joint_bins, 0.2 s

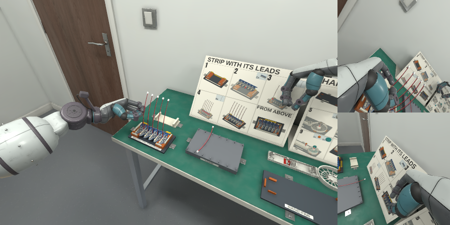R joints 92 60 -40 93 84 -84 13, 764 -380 197, -24 19 -95, 94 31 -17, 15, tips 21 40 153, 30 75 154, 6 75 154. L joints 69 58 -46 101 121 -31 32, 755 161 112, -12 -97 -19, -98 8 18, 0, tips 24 -43 133, 27 -72 135, 9 -54 86. Torso joints 364. Base. Camera 243 9 526, 79 8 -61, 10 -100 0

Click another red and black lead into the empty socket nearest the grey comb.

128 128 128 128 128 128 128 30 128 128 128 128 128 128 128 128 128 143 135 109 134 95 131 140 4 128 128 128 128 128 128 128 127 131 129 128 128 128
